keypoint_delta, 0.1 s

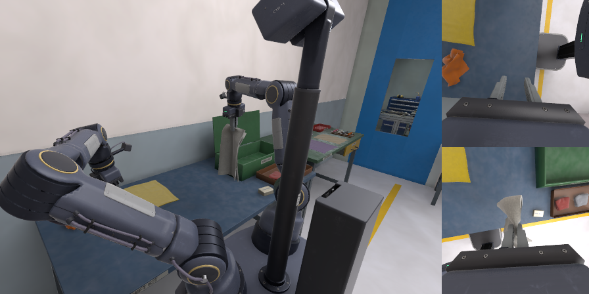R 81 296 1128, 7 98 19, 72 -18 67, 7. L -319 432 678, 19 96 19, 70 0 -71, 38. Base. Camera 1523, 2 33 94, 100 -6 0

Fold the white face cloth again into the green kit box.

R501500500503498504496500498 L500500500500500500500500500 B515467500
